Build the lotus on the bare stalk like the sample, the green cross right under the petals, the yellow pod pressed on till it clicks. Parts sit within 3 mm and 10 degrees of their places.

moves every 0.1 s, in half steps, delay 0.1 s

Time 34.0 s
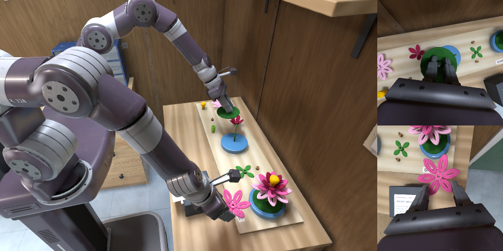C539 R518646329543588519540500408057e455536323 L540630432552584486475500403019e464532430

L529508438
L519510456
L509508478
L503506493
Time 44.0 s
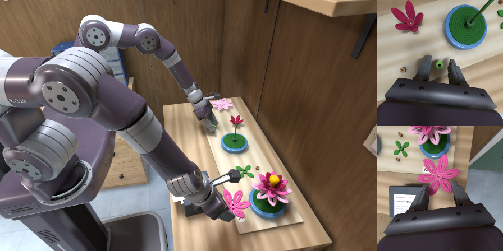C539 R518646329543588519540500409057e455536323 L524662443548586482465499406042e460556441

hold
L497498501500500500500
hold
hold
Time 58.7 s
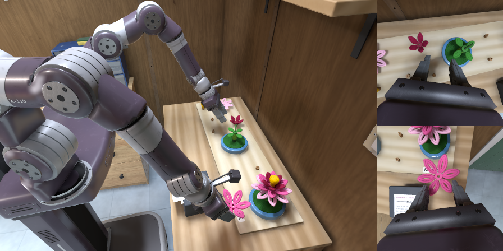C539 R518646329543588519540500409057e455536323 L533645445553584490482500402073e466539442

L482510603501484507500
L484512604502484505500
L484514604502484505500
L486514603502486505500
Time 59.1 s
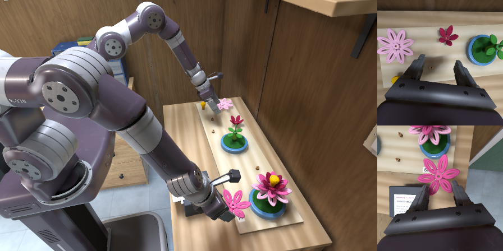C539 R518646329543588519540500409057e455536323 L529648468550587496494499400073e464542454

L488516604502488505500
L491518598501490503500
L495518589502494501500
L499520563
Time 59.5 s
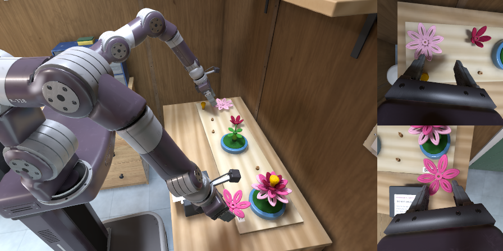C539 R518645329543588519540500409057e454536323 L527652490547588500502499400073e461551465

L502522536502498501500
L504518515
L506514502
hold
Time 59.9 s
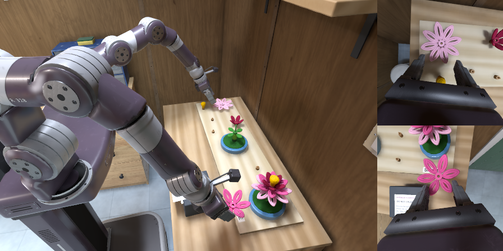C539 R518645329543588519540500408057e455536323 L528657498546589501503500400073e461557467

hold
hold
L499498497
hold
hold
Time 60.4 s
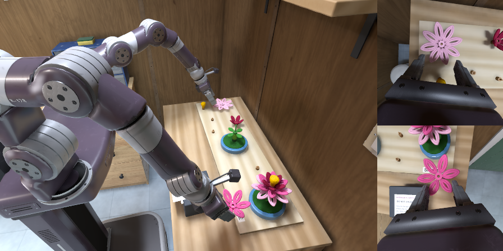C539 R518645329543588519540500409057e454536323 L528658498547588502503500400073e462558467

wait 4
L499496497
hold
hold
L496498498
L498500499
L500508500
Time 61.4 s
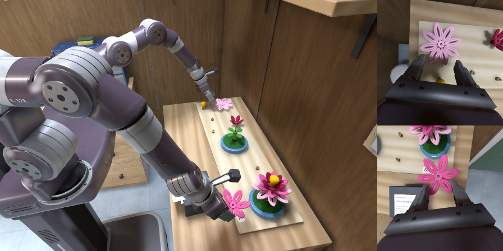C539 R518646329543588519540500409057e455536323 L528657497547588502503500400073e462558467

L504518500
L508528501
L508534501
L504526500
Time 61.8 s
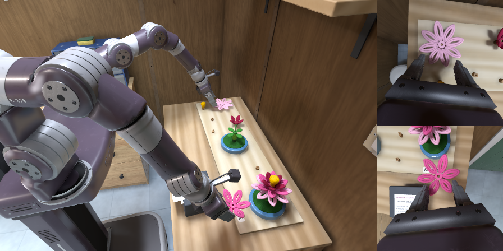C539 R518646329543588519540500409057e455536323 L530664498546589501503500400073e463564467

L503512499501502498500
L501502498
hold
hold
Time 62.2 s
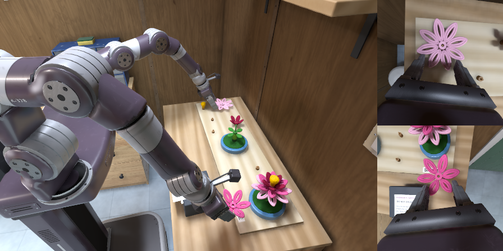C539 R518645329543588519540500409057e454536323 L530665498547588501502500400073e463566468

L498498499500500500478
hold
hold
hold
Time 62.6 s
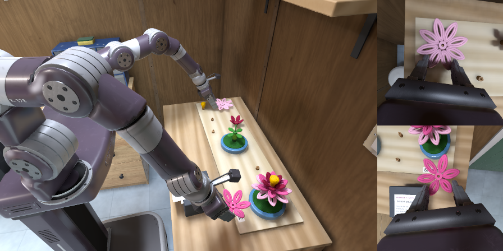C539 R518645329543588519540500408057e455536323 L530666498547588501502500400056e463566468

hold
L496498498500500500494
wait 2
L499498497
hold
L498496499
L498484499
L498468495
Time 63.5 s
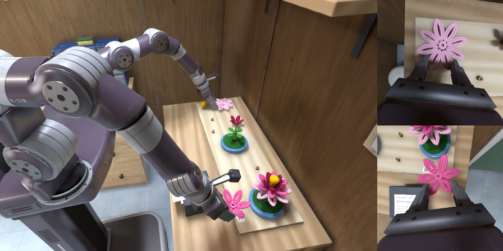C539 R518646329543588519540500409057e455536323 L530664498547588501502500400056e463565467

L497448481
L499434462500502500500
L500432439500504500500
L500438418499508502500
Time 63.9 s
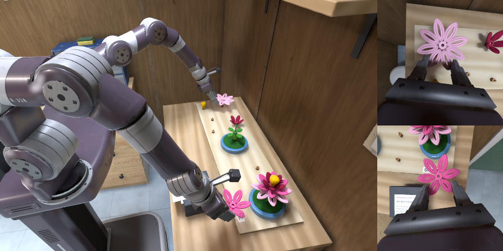C539 R518645329543588519540500408057e454536323 L531652491547588501501501400056e463552463

L502446405499512502500
L501452400498514499500
L500456398498514499500
L500460398500516500500
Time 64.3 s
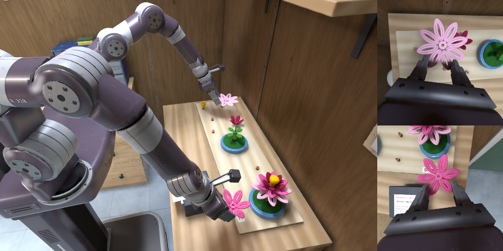C539 R518646329543588519540500408057e455536323 L532640467547588496491501400056e463539451

L499464395499516502500
L500466393497516501500
L502470394498516499500
L502474394500514500500
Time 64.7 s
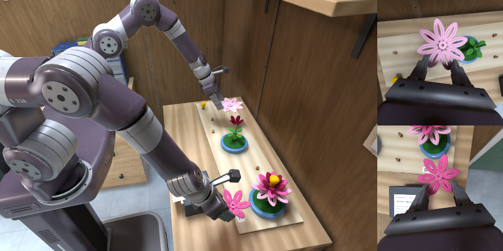C539 R518646329543588519540500408057e455536323 L532634444546588491479500402056e463531439

L500480393500510500500
L499486400498508499500
L501498422
L501510448
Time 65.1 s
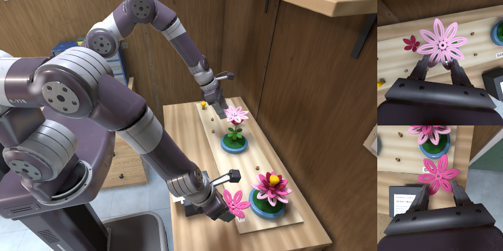C539 R518646329543588519540500408057e455536323 L533633425546588488475500403056e463528428

L498516473500502500500
L499516493
L497508501500500500500
hold
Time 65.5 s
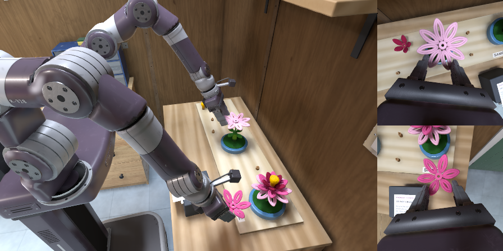C539 R518646329543588519540500409057e455536323 L533636423545588488475500403056e464530426

L497498501
hold
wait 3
L497500501
hold
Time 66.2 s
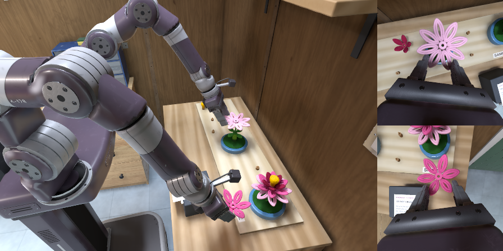C539 R518646329543588519540500408057e455536323 L533636423545588488475500403056e464530426

hold
L497498501
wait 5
L498502499
L501506498
L501510498
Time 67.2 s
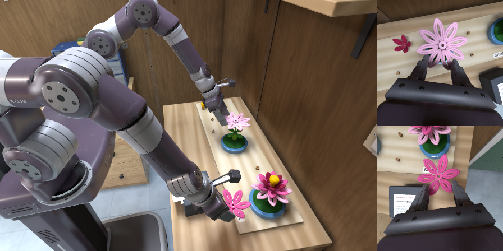C539 R518646329543588519540500408057e455536323 L533636423545588488474500403056e465531426

L498512499
L497518501
L497524501
L496532500
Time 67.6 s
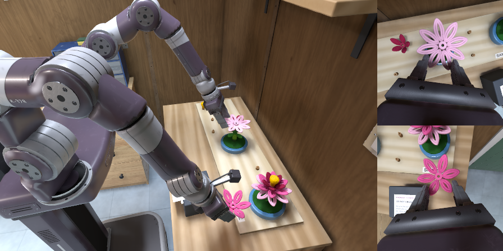C539 R518646329543588519540500408057e455536323 L534640423545588488475500403056e467534426

L496534500
L496528500
L496518500500500500513
L496508500
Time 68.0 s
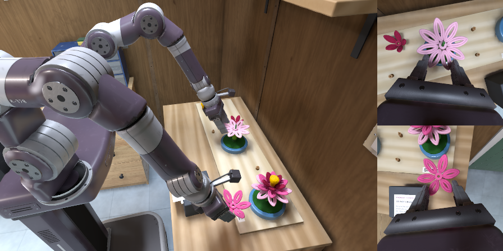C539 R518646329543588519540500408057e455536323 L534647423545588488475500403058e468539426

hold
hold
hold
hold
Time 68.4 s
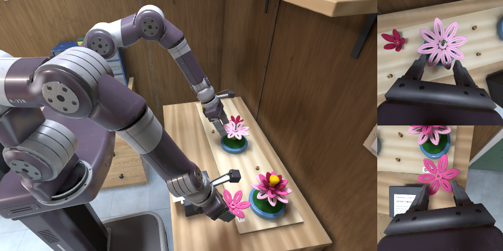C539 R518646329543588519540500409057e455536323 L534648423545588488475500403069e468540426

R497494512 L493486501
R498488530 L491474507
R502480555500496500500 L499464523
R507476579502490501500 L507464544498500499511
R512474594502484501500 L525474569499502497500
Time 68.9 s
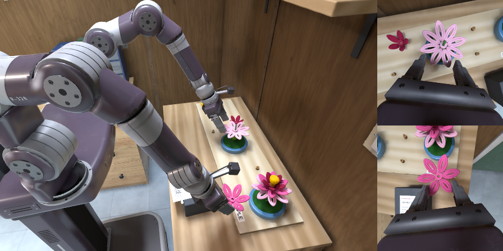C539 R519643338543588519542499409057e455533328 L533642426546588488474500403069e466534429

R513474601500480500500 L540484585498502495500
R512474603500476500500 L549496588498502495500
R512474603502472501500 L553510586499502493500
R512474603502470501500 L555528576499502493500
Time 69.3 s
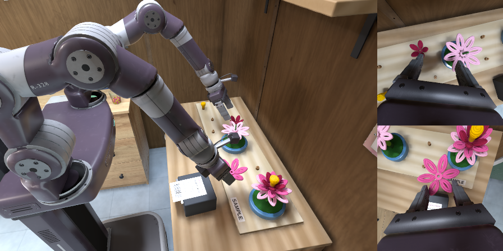C539 R522637362538589526558499419057e461528337 L544640446548586486473499404080e469542441

R513476601502470501500 L552540561
R513476601502470501500 L540544534
R514478600503474499500 L524542510502500496500
R514480595503480499500 L512528498
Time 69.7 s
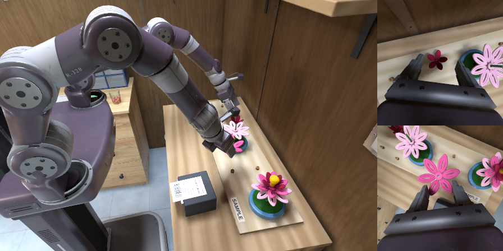C539 R526632385532589534574500432057e467525347 L553650456550586485472500404080e473557446

R512482588500486500500 L504516495
R509490569500492500500
R508500547
R506506522503498499500
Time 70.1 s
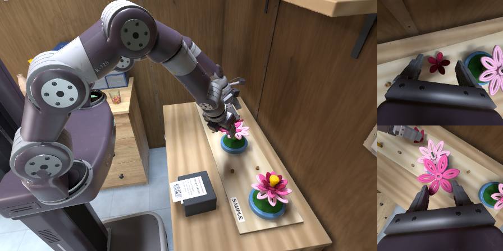C539 R528631401529589536578500438057e471527356 L553652455550585485472500404080e473559446

R500510504
R499506497 L497498497
hold
hold
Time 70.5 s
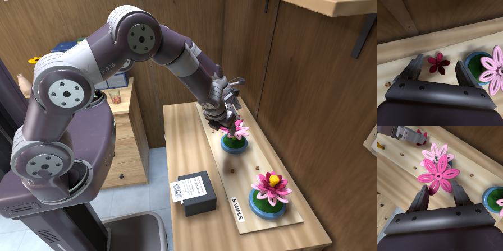C539 R529632401529588537579500438057e471528356 L553652455550585485472500404080e473559446

hold
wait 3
R497498497 L498496495
hold
hold
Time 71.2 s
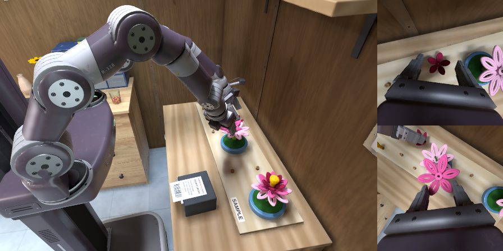C539 R528632401529588537579500438057e471528356 L554652455550585485472500404080e473559446

hold
R505500509
R515500522
R528502536
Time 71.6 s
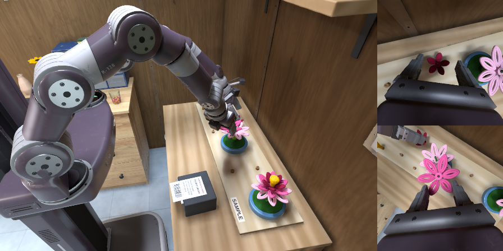C539 R530633403529588537579500438057e472529358 L553652455550585485472500404080e473559446

R538504549
R533508545
R523510532
R513508516
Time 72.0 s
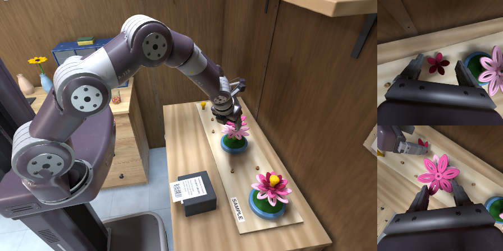C539 R537635412529588537579500438057e477536363 L554652455550585485472500404080e473559446

R503506503
hold
hold
hold
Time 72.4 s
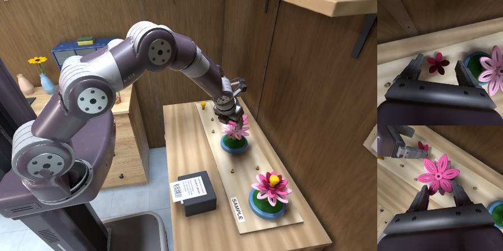C539 R538636414529588537579500438057e477537364 L553652455550585485472500404080e473559446

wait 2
R498502499
R499504502
R499508502
R498512499
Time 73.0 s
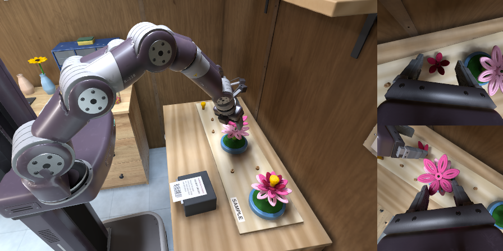C539 R538637414529588537579500438057e477538364 L553652455550585485472500404080e473559446

R499516497
R499518497
R497522497
R499526497
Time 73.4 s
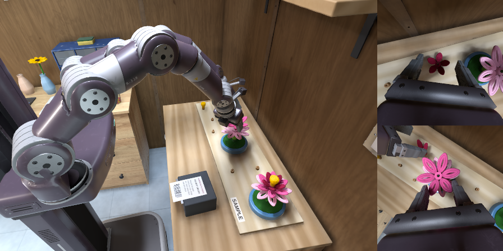C539 R538641414529588538579500438057e479541365 L553652455550585485472500404080e473559446

R499520497
R499516497498502499512
R499518497
R503508499500500500500
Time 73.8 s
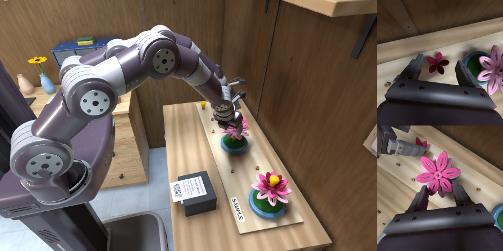C539 R538645414529588537578500438069e479544366 L553652455550585485472500404080e473559446

hold
hold
R494496498
hold
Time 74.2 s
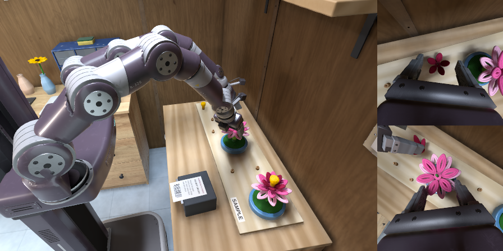C539 R538645414529588537579500438069e479544366 L553652455550585485472500404080e473559446

hold
hold
R490492487 L501510498
R481482474 L505522498
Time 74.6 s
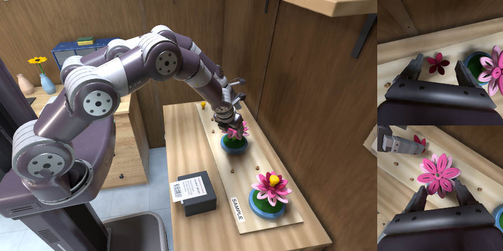C539 R537645413529588537578500438069e479543365 L554653455550585485472500404080e474560446

R474472450501502498500 L508530497
R469468426501506498500 L506532496500502500500
R469466409503512497500 L504522495
R468466402503516497500 L502512496
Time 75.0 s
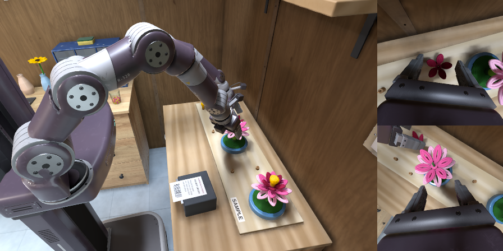C539 R533639402532588536576499435069e473533356 L556659455550585485471500404080e475568446

R471468396504520495500
R471470396504524495500 L496500498501498498484
R472470397502526494500
R475470396503528493500 L498498499500500500500
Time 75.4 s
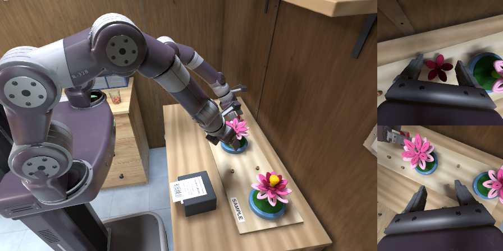C539 R526631377542585533563499422069e460528342 L556660454551585485471500404069e475569446

R476472394505530493500 L498498499
R476472394505530493500
R475472396502526494500 L498498499500500500493
R475472396502524494500 L498498499500500500504
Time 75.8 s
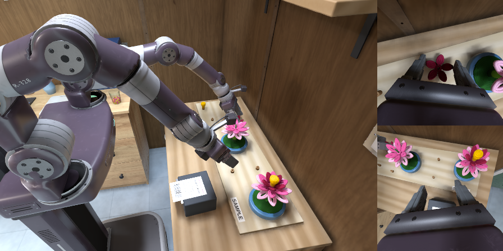C539 R522626357552581527547500412069e445526331 L556661454550585485471500404069e475569446

R475472396502522494500
R478474399502518496500
R480478415499512497500e500466474 Le498502499
R484484435
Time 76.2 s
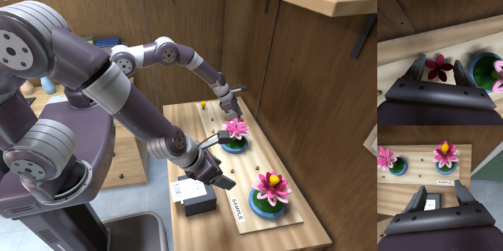C539 R517620335558579521534500406069e441518325 L556661454550585485471500404069e475569446

R488490456500502500500e509482484 Le500504500
R491494475500502500500
R496496489
R497498497
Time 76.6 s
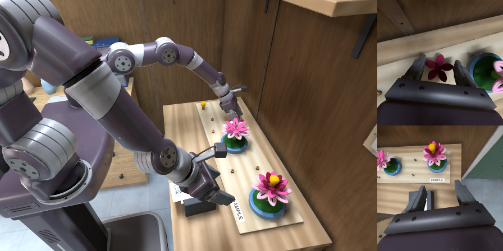C539 R516619327558579520533500406069e442515323 L556661454550585485471500404069e475569446

hold
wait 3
R499498502
hold
hold
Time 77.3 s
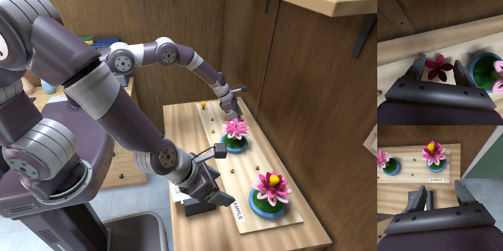C539 R516618327558579520533500405069e442515323 L556661454550585485471500404069e475569446

hold
L498484499
L496468498
L497442497
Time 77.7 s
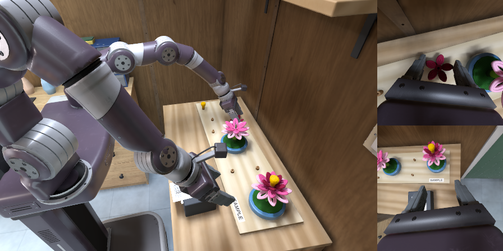C539 R516619328558579520533500405069e442515323 L556656454550585485471500404069e475566445

L495422491
L492408477500500500500
L489406465
L485414448
